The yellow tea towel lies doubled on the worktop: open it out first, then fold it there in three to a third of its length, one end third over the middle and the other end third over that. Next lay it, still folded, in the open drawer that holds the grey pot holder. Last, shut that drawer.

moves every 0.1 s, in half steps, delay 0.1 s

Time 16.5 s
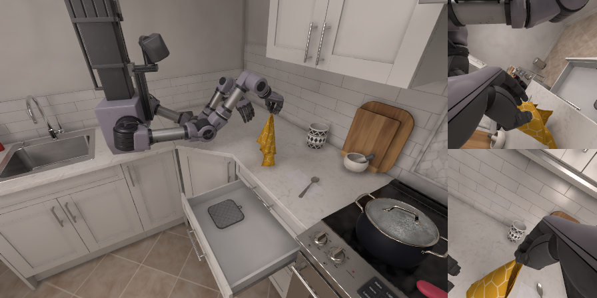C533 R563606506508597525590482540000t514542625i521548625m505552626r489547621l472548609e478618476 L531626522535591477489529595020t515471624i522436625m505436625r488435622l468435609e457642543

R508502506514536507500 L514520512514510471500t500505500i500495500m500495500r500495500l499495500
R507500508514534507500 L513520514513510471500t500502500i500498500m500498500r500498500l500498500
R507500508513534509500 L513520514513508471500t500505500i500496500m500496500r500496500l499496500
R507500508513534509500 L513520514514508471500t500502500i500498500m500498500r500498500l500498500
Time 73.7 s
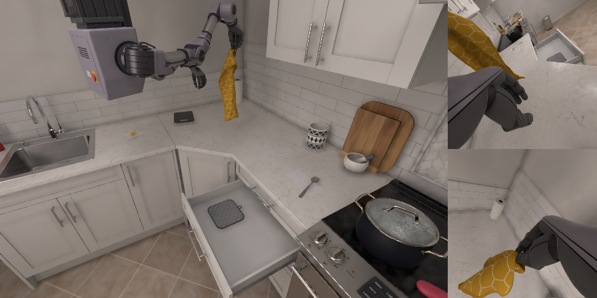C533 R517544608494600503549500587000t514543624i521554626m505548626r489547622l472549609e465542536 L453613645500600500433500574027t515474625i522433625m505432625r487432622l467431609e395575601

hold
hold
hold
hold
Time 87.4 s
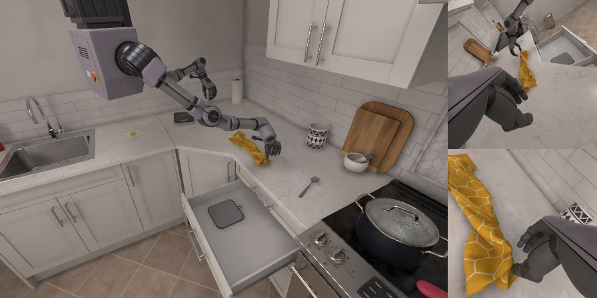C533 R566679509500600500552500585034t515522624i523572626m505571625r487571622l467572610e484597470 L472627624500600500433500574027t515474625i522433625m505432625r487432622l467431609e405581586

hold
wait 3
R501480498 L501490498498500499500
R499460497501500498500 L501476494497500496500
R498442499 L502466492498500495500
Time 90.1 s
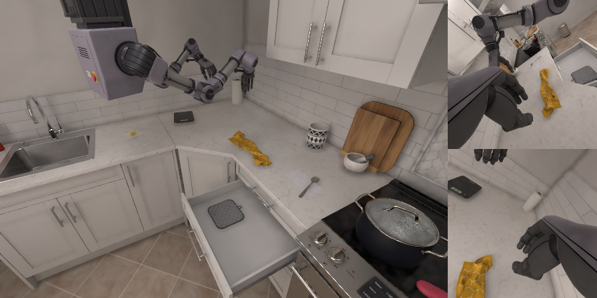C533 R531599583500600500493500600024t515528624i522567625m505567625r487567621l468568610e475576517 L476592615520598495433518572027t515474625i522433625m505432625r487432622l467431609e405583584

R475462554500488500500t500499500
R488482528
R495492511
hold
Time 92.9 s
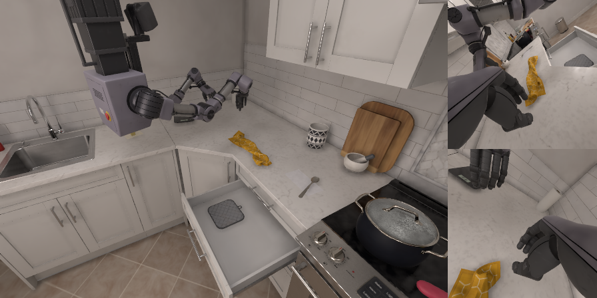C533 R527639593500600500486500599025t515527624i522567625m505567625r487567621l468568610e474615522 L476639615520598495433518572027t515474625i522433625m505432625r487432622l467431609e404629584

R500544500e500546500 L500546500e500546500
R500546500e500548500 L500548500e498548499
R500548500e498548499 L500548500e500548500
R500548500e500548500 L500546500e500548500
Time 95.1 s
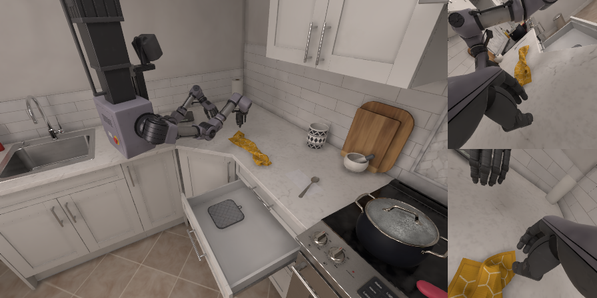C533 R527670594500600500484500599025t515527624i522567625m505567625r487567621l468568610e475642522 L476666616520598495433518572027t515474625i522433625m505432625r487432622l467431609e405657584

R505550512
R504544506500498500500
R502540501
R502534501 L500500500
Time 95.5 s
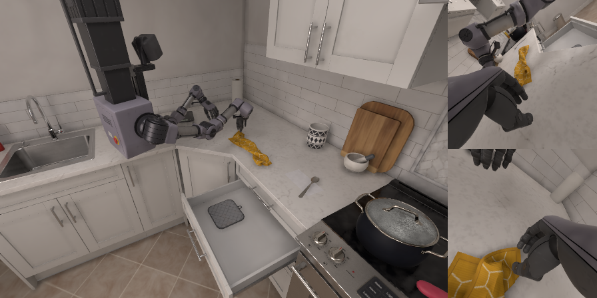C533 R528680597500600500481500598027t515526624i522568625m505568625r487568621l467569610e476641522 L476666615520598495433518572027t515474625i522433625m505432625r487432622l467431609e405657584

R500528500
R500518500
hold
hold
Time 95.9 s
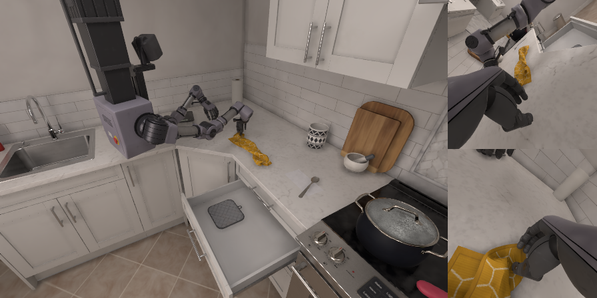C533 R529686597500600500480500598027t515526624i522568625m505568625r487568621l467569610e476642522 L476666615520598495433518572027t515474625i522433625m505432625r487432622l467431609e405657584

R500500500
hold
hold
R500502500
R500504500
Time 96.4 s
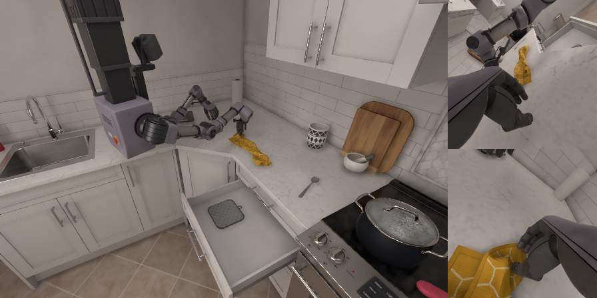C533 R529686597500600500481500598027t515526624i522568625m505568625r487568621l467569610e475642522 L476666615520598495433518572027t515474625i522433625m505432625r487432622l467431609e405657584

R500508500
R500508500
R500506500
R500506500t500502500i500498500m500498500r500498500l501497500
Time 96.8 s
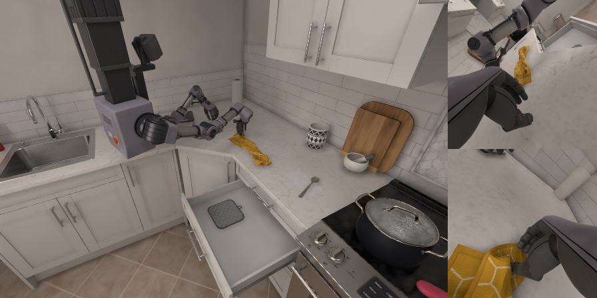C533 R529687597500600500481500598027t515526624i522568625m505568625r487568621l467569610e475642522 L476666615520598495433518572027t515474625i522433625m505432625r487432622l467431609e405657584

R499506497t500505500i500496500m500495500r500495500l501495500
R500508496l501495500
R500508496t500505500i500496500m500495500r500495500l501494500
R500506496t500504500i500496500m500495500r500495500l501494500
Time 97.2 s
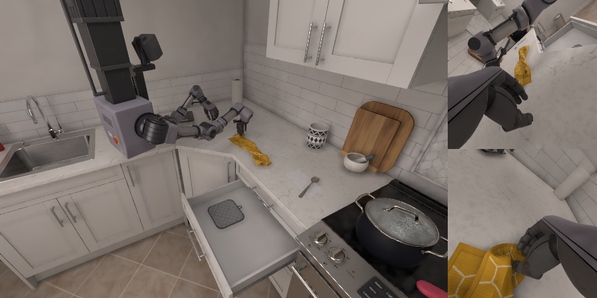C533 R529687596500600500481500598019t515530624i522564625m505563625r488564621l468564610e475642521 L476666615520598495433518572027t515474625i522433625m505432625r487432622l467431609e405657584

R498506495t500504500i500496500m500495500r500495500l501494500
R498508495t500504500i500495500m500495500r500495500l501494500
R498508495t500504500i500495500m500495500r500495500l501494500
Rt500504500i500495500m500495500r500495500l501494500
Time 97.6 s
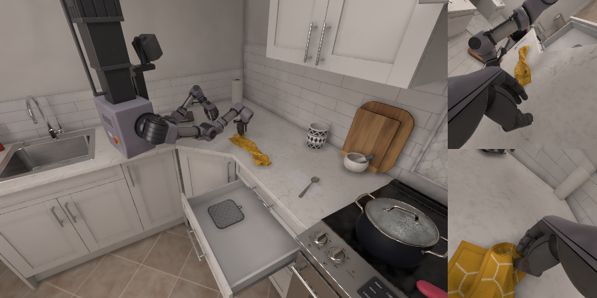C533 R529687595500600500481500598007t515535624i521558625m505556625r488556622l470555610e475643521 L476666615520598495433518572027t515474625i522433625m505432625r487432622l467431609e405657584

R497506496t500505500i500495500m500495500r500495500l501494500
Rt500505500i500495500m500495500r500495500
Rt500505500i499495500m500494500r500495500l501497499
R498508499t500506500i499494500r500495500
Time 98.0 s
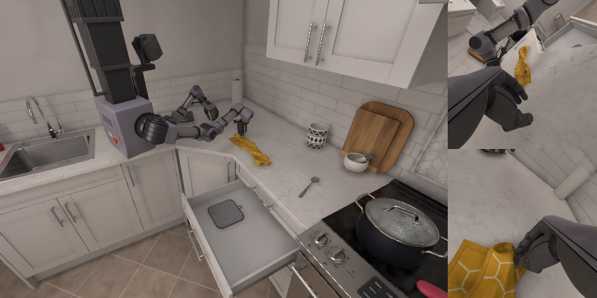C533 R529687595500600500481500598000t515538625i521553626m505551626r489551622l471549610e475644521 L476666615520598495433518572027t515474625i522433625m505432625r487432622l467431609e405657584

Rt500507499i500495498m500496499
Rt501508497m500496498
Rt502517494i499493497m500493497
Rt503524491i499490496m500491496
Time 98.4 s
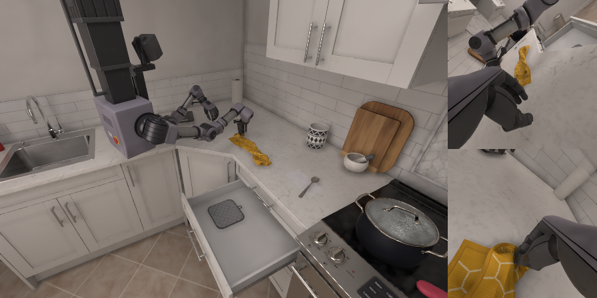C533 R529687595500600500481500598000t515539625i520547624m505549627r489547622l472548609e475644521 L476666616520598495433518572027t515474625i522433625m505432625r487432622l467431609e405657584

R498504499500502500500t503525490
R501492498500506500500
R504480497499510502500
R509466500499516502500
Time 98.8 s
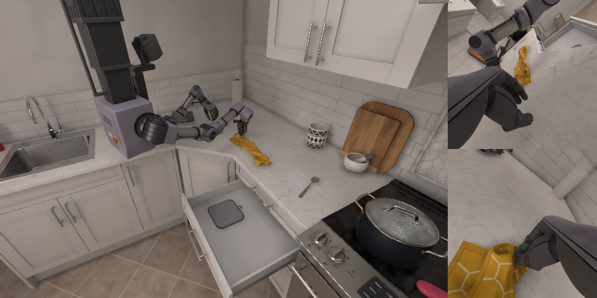C533 R530686595500600500483500599000t514540625i520547625m505549627r489547622l472548609e475645520 L476666615520598495433518572027t515474625i522433625m505432625r487432622l467431609e405657584

R517462502500520500500
R523466503500528500500
R526472502500532500500
R521480502500530500500
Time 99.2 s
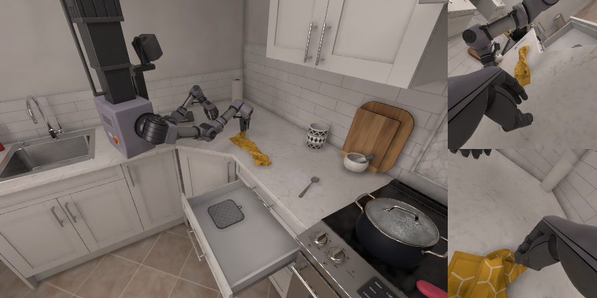C533 R533679595500600500500500600000t514540625i520547625m505549627r489547622l472548609e475644521 L476666615520598495433518572027t515474625i522433625m505432625r487432622l467431609e405657584

R514486503501522498500
R506496501
R502500501500502500500
hold
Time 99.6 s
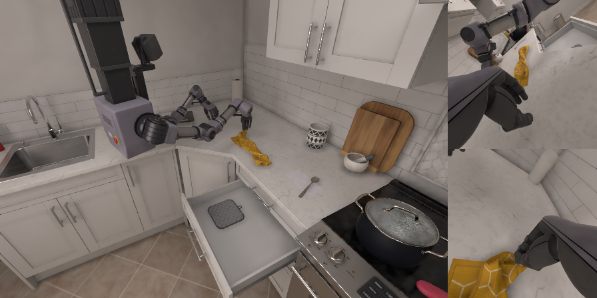C533 R536677595500600500513500599000t514540625i520547625m505549627r489547622l472548609e474644521 L476666615520598495433518572027t515474625i522433625m505432625r487432622l467431609e405657584

hold
hold
hold
hold
R505496494507506499500
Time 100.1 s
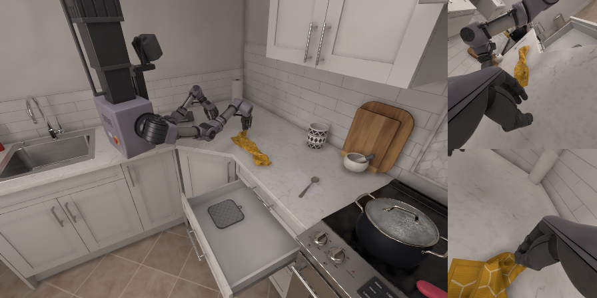C533 R536677595500600500513500599000t514540625i520547625m505549627r489547622l472548609e475644521 L476666615520598495433518572027t515474625i522433625m505432625r487432622l467431609e405657584

R513492488515514497500
R519488485521520495500
R521486486522520496500
R517488488520518497500
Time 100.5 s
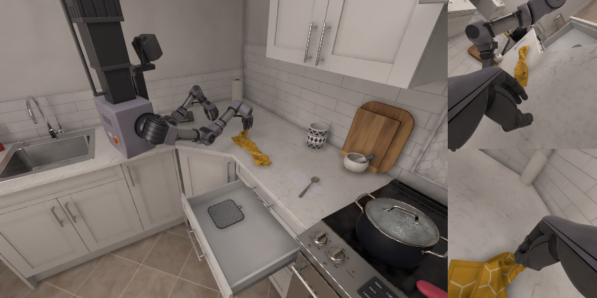C533 R538675594502600509521491597000t514540625i520548625m505549627r489547622l472548609e473650518 L476666615520598495433518572027t515474625i522433625m505432625r487432622l467431609e405657584

R512492490513512497500
R505496496507506499500
R503498499503502499500
hold
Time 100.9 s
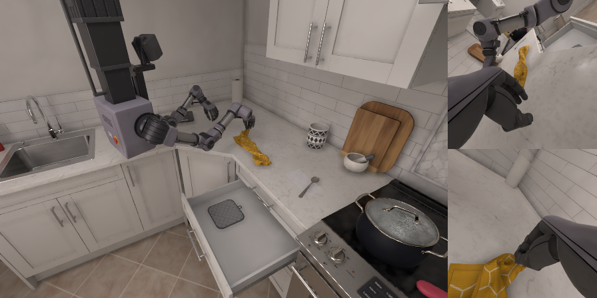C533 R541673592506598519529481594000t514540625i520548625m505549627r489547622l472548609e472656515 L476666615520598495433518572027t515474625i522433625m505432625r487432622l467431609e405657584

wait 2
R499500502
R494500508 B500499498
R487500516500498500500 B500498494
R482500527500496500500 B500497490
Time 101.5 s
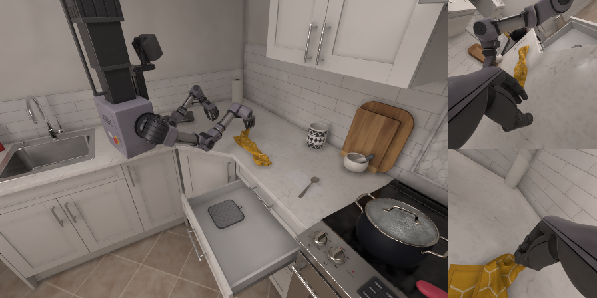C533 R541673593506598519530480593000t514540625i520548625m505549627r489547622l472548609e472656515 L477666615520598495433518572027t515474625i522433625m505432625r487432622l467431609e405657584

R475500537500494500500 B500495486
R468500546500492500500 B501494483
R463500551500492500500 B501493480
R460500556500492500500 B500493478
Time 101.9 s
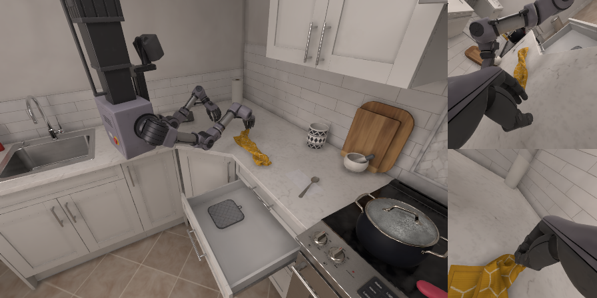C533 R541673593506598519529480594000t514540625i520548625m505549627r489547622l472548609e472654514 L482666610520598494436518574027t515474625i522433625m505432625r487432622l467431609e409657582

R458500557500492500500 B500492478
R457502554500492500500 B500492478
R462498553500492500500 B501493480
R468500546500492500500 B500494482
